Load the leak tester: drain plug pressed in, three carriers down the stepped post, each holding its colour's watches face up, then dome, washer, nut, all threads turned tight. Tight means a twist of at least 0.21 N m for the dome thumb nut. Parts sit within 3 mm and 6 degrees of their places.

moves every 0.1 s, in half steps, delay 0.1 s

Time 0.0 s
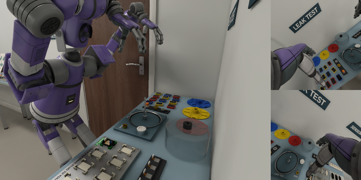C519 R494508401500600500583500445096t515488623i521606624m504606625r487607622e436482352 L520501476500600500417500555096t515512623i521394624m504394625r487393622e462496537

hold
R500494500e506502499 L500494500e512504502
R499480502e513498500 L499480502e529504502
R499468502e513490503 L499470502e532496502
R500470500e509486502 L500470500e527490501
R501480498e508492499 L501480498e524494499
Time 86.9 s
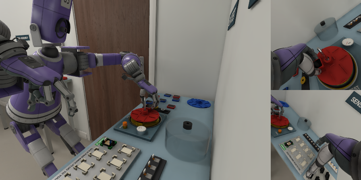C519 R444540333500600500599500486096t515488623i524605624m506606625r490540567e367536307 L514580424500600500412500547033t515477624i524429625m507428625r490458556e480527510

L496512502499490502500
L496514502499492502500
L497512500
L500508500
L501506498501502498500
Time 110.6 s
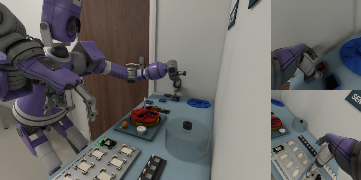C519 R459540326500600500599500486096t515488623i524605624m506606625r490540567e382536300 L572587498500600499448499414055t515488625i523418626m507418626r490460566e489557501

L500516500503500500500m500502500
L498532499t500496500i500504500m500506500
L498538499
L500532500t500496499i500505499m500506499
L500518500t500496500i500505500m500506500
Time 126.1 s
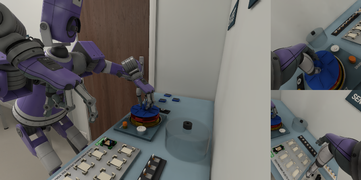C519 R459540326500600500599500486096t515488623i524605624m506606625r490540567e382536299 L509576414501600499423501563024t515474625i524435625m506435626r490457556e490555501

L500490500t500502500i500498500m500499500
L500484500t500502500i500498500m500498500
L507488511500494500500t500505500i500494500m500493500r500501502
L516496528500486500500t500510499i500489500m500488499r500501505
L531500561502470501500t500512500i499487500m500487499r500501505
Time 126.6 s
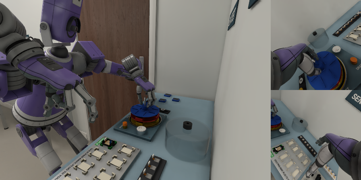C519 R459540326500600500599500486096t515488623i524605624m506606625r490540567e382536299 L510573416501600499421501561033t515478625i524430625m506429626r490458557e491554501

L546500590502454501500t500508500r500501506
L558500607500444500500r500501505e460444573
L561502613500442500500r500501504e455434572
L560500614500442500500i500499500
L561500616503442500500r500500501
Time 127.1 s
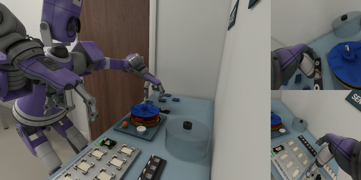C519 R459540326500600500599500486096t515488623i524605624m506606625r490540567e382536299 L525574445500600499401501513054t515488624i523419625m506419625r490460565e479538521

L561500613503442500500
L559500611500442500500
L560500614500442500500
L561500616500442500500
L559510611502444501500
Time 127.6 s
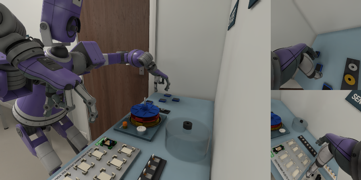C519 R459540326500600500599500486096t515488623i524605624m506606625r490540567e382536300 L542574477500600499409500459055t515488624i523418625m506419625r490460566e472526527

L559522611503442500500
L558546607501444498500
L552564598500450500500
L538556568502464501500
L521538537503480500500
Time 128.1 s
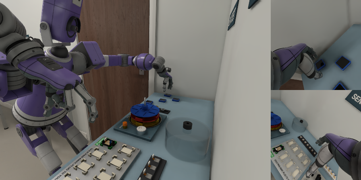C519 R459540326500600500599500486096t515488623i524605624m506606625r490540567e382536299 L556585504499600499438499421055t515488624i524418625m506418625r490460566e476535524

L507518513
L502506501501498498500
hold
hold
hold
L500516500t500495500i500505500m500505500
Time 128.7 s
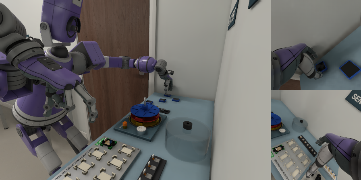C519 R459540326500600500599500486096t515488623i524605624m506606625r490540567e382536299 L557587506500600500441500419055t515488624i524418625m506418625r490460566e476536524

L500532500
L501538498t500495500i500505500m500505500
L500530500t500496500i500505500m501504500
L500516500t500496500i500505500m501504500
L500506500t500496500i500504500m500504500
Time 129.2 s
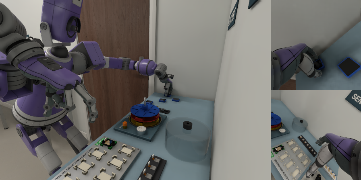C519 R459540326500600500599500486096t515488623i524605624m506606625r490540567e382536299 L557595506500600500441500419041t515482624i523426625m506425625r490460566e476539523

Lt500496500i500504500m500504500
Lt500496500i500504500m500504500
Lt500499500i501500500m500500501
L500498500t501494499i500502500m500502500
L498490499t501488497i499504499m500505498r500500497
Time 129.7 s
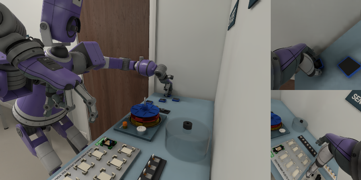C519 R459540326500600500599500486096t515488623i524605624m506606625r490540567e382536299 L557595506500600500441500419036t515479625i524429625m507428626r490460566e476539523

L497476495500504500500t501485496i499507498m499507497
L486450473500512500500t501487497r500500497
L473424448500522500500t501486498i499508499m500508498r500500497
L458410418500532500500t501486497i499508499
L446406395499542502500r500500497
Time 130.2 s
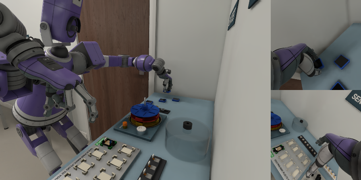C519 R459540326500600500599500486096t515488623i524605624m506606625r490540567e382536300 L551579495501600500429501430033t515478624i523429625m507429625r490460561e475532525

L439406387500546503500e508490496
L440412386502546501500r500499497
L440432383500546500500
L439458384499548502500
L440480386499546502500r500499499e543536452
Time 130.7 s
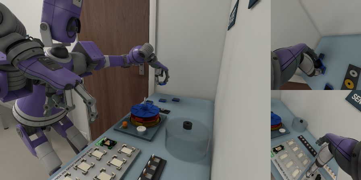C519 R459540326500600500599500486096t515488623i524605624m506606625r490540567e383536299 L535559464501600501406501466033t515478624i523430625m507429625r490459557e481536520

L440492383499546502500e544520451
L439500384499546502500e544506448
L439500384499546502500r500499499e545496447
L440500383499548502500e547490438
L440500383499548502500e547488428
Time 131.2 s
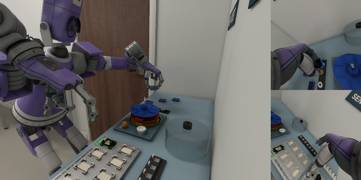C519 R459540326500600500599500486096t515488623i524605624m506606625r490540567e382536299 L518558432501600501401501510033t515478624i523430625m507429625r490457556e494538504

L439500384499546502500e545488421
L444502391499544502500e538494420
L451516407499538502500e528508430
L464532430499528502500
L482552465497514500500
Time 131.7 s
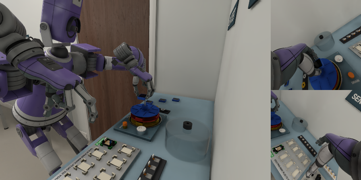C519 R459540326500600500599500486096t515488623i524605624m506606625r490540567e382536299 L504562405500600501411500545033t515478624i523430625m507429625r490457556e503538485

L493568489
L500558500
L500534500500500500500
L500516500
hold
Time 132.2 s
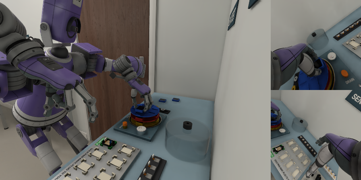C519 R459540326500600500599500486096t515488623i524605624m506606625r490540567e382536299 L504574404500600500412500547033t515478624i523430625m507429625r490457556e501545486

hold
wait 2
L500504500500498500500
L500510500500496500500
L500512500500496500500
L500512500
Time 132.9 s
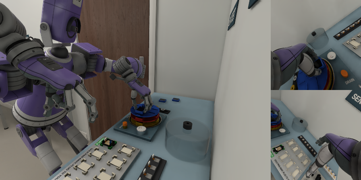C519 R459540326500600500599500486096t515488623i524605624m506606625r490540567e382536299 L504576404500600500411500545033t515478624i523430625m507429625r490457556e501546486

L500510500
L500506500500502500500
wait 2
Lt500489498i500506499m499506498
L500498500t500496500i500502500m500502500
Lt500501500i500499500m500499500
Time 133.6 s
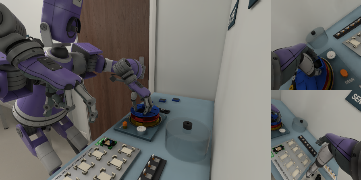C519 R459540326500600500599500486096t515488623i524605624m506606625r490540567e382536299 L504577404500600500411500546034t515478624i524429626m506429625r490457556e501546486

L500496500t500501500
L500488500t500501500i500498500m500498500
L502478501t500502500i500497500m500497500
L508474512500494500500t500505500i500494500m500494500r500501502
L522474527500484500500t500508500i500491500m500491500r500501505e498480519
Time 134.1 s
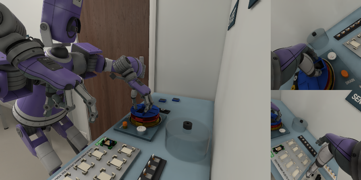C519 R459540326500600500599500486096t515488623i524605624m506606625r490540567e382536299 L504573405500600500410500544042t515482625i524425626m507425626r490457556e501545487

L544484553500470500500r500503506e489478542
L564494580500456500500r500502506e480480561
L576502594500448500500r500501505e473486566
L578500598500444500500e473484560
L578500598500444500500r500500502
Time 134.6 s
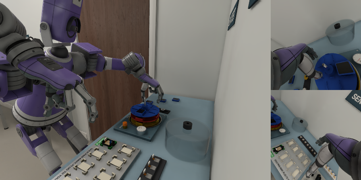C519 R459540326500600500599500486096t515488623i524605624m506606625r490540567e382536299 L521571426500600500400500504055t515488625i524418626m507418626r490460565e495539501

L578500595500444500500
L579500596500444500500
L579500596501446498500
L578502595501446498500
L578504595501444498500e497488507
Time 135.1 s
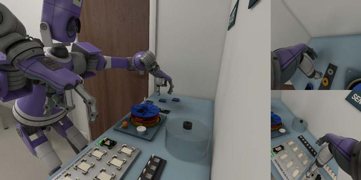C519 R459540326500600500599500486096t515488623i524605624m506606625r490540567e382536299 L543571453500600499412499453055t515488625i524418626m507418626r490460566e490537509

L578520595501444498500e500496500
L578538595501446498500e503510493
L576562591501448498500e508520483
L569572583501452498500e513522477
L548554556501468498500
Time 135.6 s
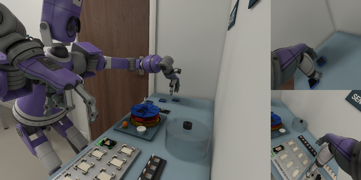C519 R459540326500600500599500486096t515488623i524605624m506606625r490540567e382536300 L562581477500600499442499418055t515488625i524418626m507418626r490460566e491538508

L525532530501482498500
L511514512
hold
hold
hold
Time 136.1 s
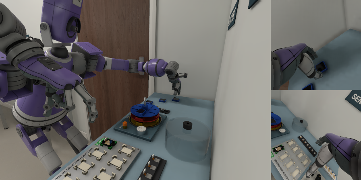C519 R459540326500600500599500486096t515488623i524605624m506606625r490540567e382536299 L567587483500600500453500412055t515488625i524418626m507418626r490460566e493541505

hold
L500518500t500497500i500503500m500503500
L498534499t500495500i500505500m500505500
L498536499i500505500m500505500
L501532498t500496500i500505500m500505500
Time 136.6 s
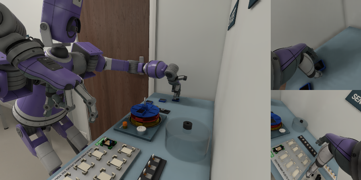C519 R459540326500600500599500486096t515488623i524605624m506606625r490540567e382536299 L567592483500600500453500412048t515485625i524422626m507421626r490460566e493542505

L500518500t500496500i500506500m500506500
Lt500496500i500506500m500506500
Lt500496500i500506500m500506500
Lt500495500i500506500m500506500
Lt500499500i500502500m500501500
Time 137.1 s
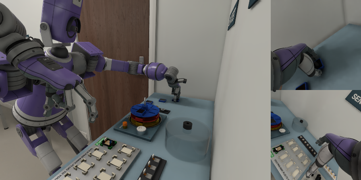C519 R459540326500600500599500486096t515488623i524605624m506606625r490540567e382536299 L567595483500600500453500412035t515481625i524430626m507430626r490460566e492543504

Lt500493499i499503499m500502499
L500492500t501487497i499505498m499505497r500500497
L498480496502502501500t501484496i499507498m499507497
L485454483502512501500r500500497
L471430466500524500500t501485497i499509498m500508498r500500497
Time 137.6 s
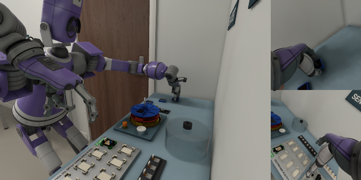C519 R459540326500600500599500486096t515488623i524605624m506606625r490540567e382536299 L565590481500600500449500414033t515479624i523431625m506430625r490460563e492542505

L450422447499542502500
L435428430499554502500r500500497
L430450421500560500500e479472532
L428476420500562500500i499508498m500507498r500499497
L425492417500564503500
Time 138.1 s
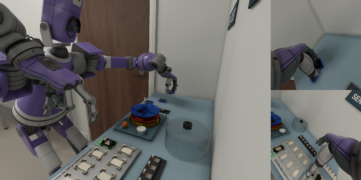C519 R459540326500600500599500486096t515488623i524605624m506606625r490540567e382536299 L551574465501600501418501443033t515479624i523431625m506431625r490460559e488536512

L424498416500564503500
L425500417499562502500r500499499
L427502419499562502500
L427502419499564502500
L428502420499562502500r499499499
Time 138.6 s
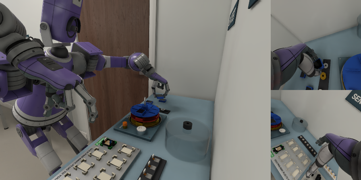C519 R459540326500600500599500486096t515488623i524605624m506606625r490540567e382536299 L529574440501600501400501505033t515479624i523431625m507431625r490458557e486536515

L430502421499560502500e512504484
L435500428499554502500
L457500451499538502500
L476500473499522502500
L490500490
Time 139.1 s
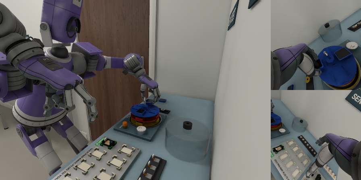C519 R459540326500600500599500486096t515488623i524605624m506606625r490540567e382536299 L515574425501600500411501545033t515479624i523431625m507431625r489457556e489537511

L498500496499502502500
hold
hold
hold
L500506500500498500500
L500512497
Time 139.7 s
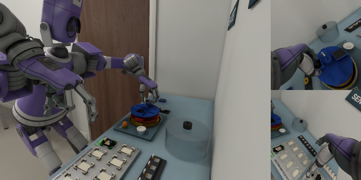C519 R459540326500600500599500486096t515488623i524605624m506606625r490540567e382536299 L514574424500600500411500546033t515479624i523431625m507431625r489457556e489538511

L500514497502498501500
L500512500
L500508500500500500500
L500504500500502500500
L500502500500502500500
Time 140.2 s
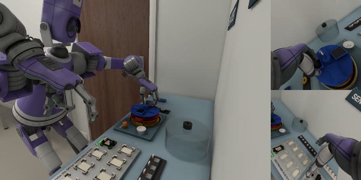C519 R459540326500600500599500486096t515488623i524605624m506606625r490540567e382536299 L514577424500600500411499545033t515479624i523431625m507431625r489457556e489539510

hold
hold
hold
Lt500492499i500504499m500504499
L500498500t500501500i500501500m500501500
Li500499500m500499500
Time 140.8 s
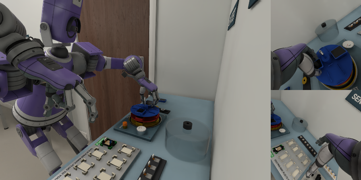C519 R459540326500600500599500486096t515488623i524605624m506606625r490540567e382536299 L514577424500600500411500546035t515480624i524431625m507431625r489457556e489539510

L500498500t500501500i500498500m500498500
L500492500t500501500i500497500m500497500
L502486501t500502500i500497500m500497500
L504488508500494500500t500507500i500491500m500491500r500501504
L511494522500484500500i500490500m500490500r501502506
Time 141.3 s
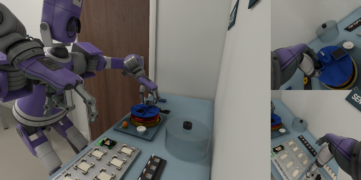C519 R459540326500600500599500486096t515488623i524605624m506606625r490540567e382536299 L515575424500600500410500544044t515484624i524425625m507425625r489458557e489538511

L522500543500466500500i500493500r501502507
L533500565500448500500r500501505
L541500577500438500500r500500504
L543500581501434498500
L542500582501434498500
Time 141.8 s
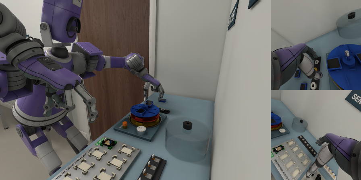C519 R459540326500600500599500486096t515488623i524605624m506606625r490540567e382536299 L523575442500600500400500498055t515489624i524419625m507418625r490459565e485536516

L542500582500434500500e490486512
L542500579500434500500
L542502579503436500500
L542508582503434500500
L542518579500436500500
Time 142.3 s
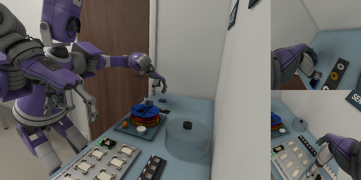C519 R459540326500600500599500486096t515488623i524605624m506606625r490540567e382536299 L535575464500600500421500439056t515489624i524419625m507418625r490459566e484534518

L540542578500436500500
L536560570501444498500
L526552551503460500500
L514532527503478500500
L505516509501490498500
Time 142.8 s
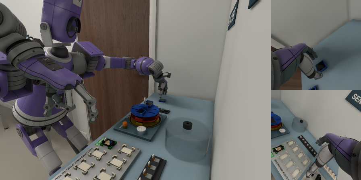C519 R459540326500600500599500486096t515488623i524605624m506606625r490540567e382536299 L543587480500600500455500411056t515489624i524419625m507418625r490459566e484537516

hold
L500500500
hold
hold
L500516500499500502500t500495500i500505500m499505500
L499532502
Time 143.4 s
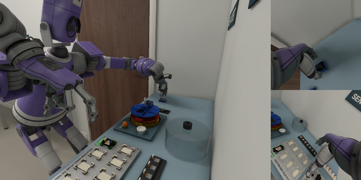C519 R459540326500600500599500486096t515488623i524605624m506606625r490540567e382536299 L543589481500600500456500410054t515488624i524420625m507419625r490459566e484538516

L500536500t500495500i500505500m500505500
L500530500t500496500i500505500m500505500
L500518500t500496500i500505500m500505500
Lt500496500i500505500m500505500
Lt500496500i500505500m500505500
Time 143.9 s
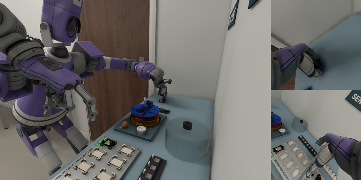C519 R459540326500600500599500486096t515488623i524605624m506606625r490540567e382536299 L543595481500600500456500410038t515481625i524428625m506427625r490459566e484540516

Lt500496500i500505500m500505500
Lt500500499i500501500m500502500
L500498500t501494499i500502499m500502499
L500490500t501488498i499505499m500504498r500500497
L499478494t501484497i499507498m500506497
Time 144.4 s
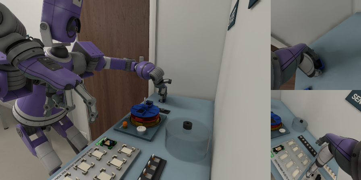C519 R459540326500600500599500486096t515488623i524605624m506606625r490540567e382536299 L543594481500600500456500410034t515479624i524430625m506430625r490459565e484539516

L494454475r500500497e512492489
L492434453t501485497i499508498m500507498r500500497e523490477
L490438446e529486470
L488452444r500500497e530462472
L490460448e528444474
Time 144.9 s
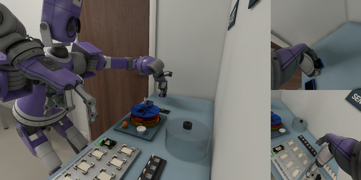C519 R459540326500600500599500486096t515488623i524605624m506606625r490540567e382536299 L541580469500600500456500410033t515479624i524431625m507430625r490459560e490534510

L490460448r500499497e528440468
L489454437e528436461
Re497498500 L485440419499502502500e531422443
L481430408500502500500r500499498e530414427
L480428394e527412412
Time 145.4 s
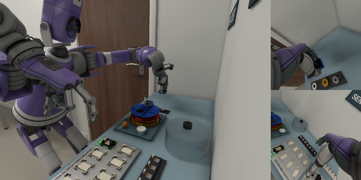C519 R459540326500600500599500486096t515488623i524605624m506606625r490540567e382536299 L537566450500600500455500411033t515479624i524431625m507430625r490458557e498515497

L478436383e523422398
L475460378499502502500e513426388
L475484380e504440386
L475494378e496450379
L475500378e492470379
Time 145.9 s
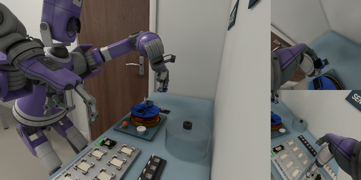C519 R459540326500600500599500486096t515488623i524605624m506606625r490540567e382536299 L531556417499600500455500411033t515479624i524431625m507430625r490457556e501496465

L477500379e490492382
L475500380500502500500e478494380
L476500383e467494384
L478500390e465508393
L484500423498502499500e476514427
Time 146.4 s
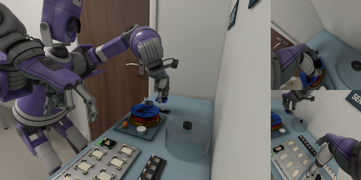C519 R459540326500600500599500486096t515488623i524605624m506606625r490540567e382536299 L524556385499600501454500411033t515479624i524431625m507430625r490457556e495495433

L491500457e484508462
L497500485
hold
hold
hold
L500500500 B497504500
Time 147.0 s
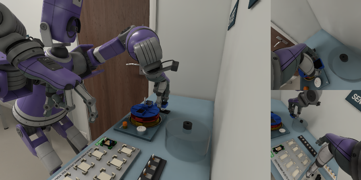C519 R459540326500600500599500486096t515488623i524605624m506606625r490540567e382536299 L523556379500600500453500412033t515479624i524431625m507430625r490457556e493497428

B492511500
B487518500
B482525500
B479529500
B478531499
